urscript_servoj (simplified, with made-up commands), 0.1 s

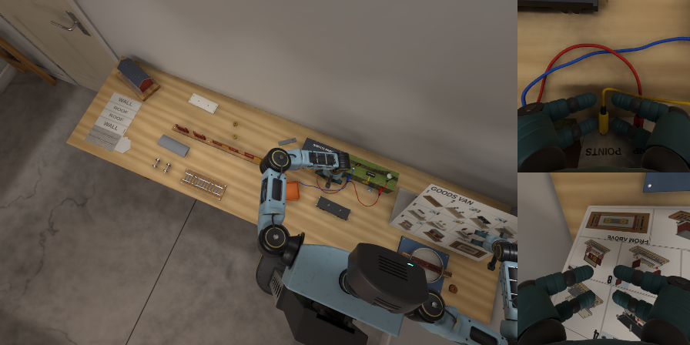R joints 80 104 -89 111 64 -64 -75, 411 -574 178, 34 -34 -88, 6 94 -34, 21, tips 19 -19 109, 19 19 109, -19 19 109, -19 -18 109. L joints 78 25 -107 86 81 -68 -28, 468 86 17, -2 0 -100, 4 100 0, 16, tips 19 16 109, 19 -16 109, -19 -16 109, -19 18 110. Torso joints 789. Base. Camera 46 277 1294, 23 9 -97, 39 -92 1
right: servoj([1.3899, 1.8090, -1.5591, 1.9378, 1.1146, -1.1212, -1.3097])
right: rq_move(206)
right: set_thumb([0.019, -0.019, 0.109])
right: set_index([0.019, 0.019, 0.109])
right: set_middle([-0.019, 0.019, 0.109])
right: set_ring([-0.019, -0.018, 0.109])
left: servoj([1.3654, 0.4345, -1.8614, 1.4988, 1.4100, -1.1951, -0.4862])
left: rq_move(220)
left: set_thumb([0.019, 0.016, 0.109])
left: set_index([0.019, -0.016, 0.109])
left: set_middle([-0.019, -0.016, 0.109])
left: set_ring([-0.019, 0.018, 0.110])
set_torso([0.789])
set_base([0.000, 0.000, 0.0000])

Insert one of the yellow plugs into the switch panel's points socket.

right: servoj([1.3898, 1.8097, -1.5590, 1.9388, 1.1141, -1.1217, -1.3095])
right: set_ring([-0.019, -0.019, 0.109])
left: servoj([1.3614, 0.4418, -1.8609, 1.5117, 1.4077, -1.1928, -0.4572])
left: set_thumb([0.019, 0.015, 0.109])
left: set_middle([-0.019, -0.017, 0.109])
left: set_ring([-0.019, 0.016, 0.110])
